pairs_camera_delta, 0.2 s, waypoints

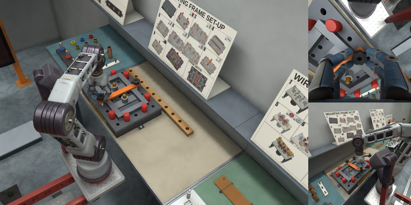R -255 -32 1457, 0 68 73, -100 -7 7, 31, tips 18 -23 146, 18 23 146, -18 24 146, -18 -23 147. Base. Camera 1161, 0 -68 -73

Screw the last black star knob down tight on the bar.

position x=+0 y=+0 z=+0 rotation rx=+0.1 ry=-18.4 rz=-19.7 grip=-1 thumb thumb_x=+0 thumb_y=+0 thumb_z=+0 index index_x=+0 index_y=+0 index_z=+0 middle middle_x=+0 middle_y=+0 middle_z=+0 ring ring_x=+0 ring_y=-1 ring_z=+0 | base forward=+0 left=+0 turn_left=+0.0
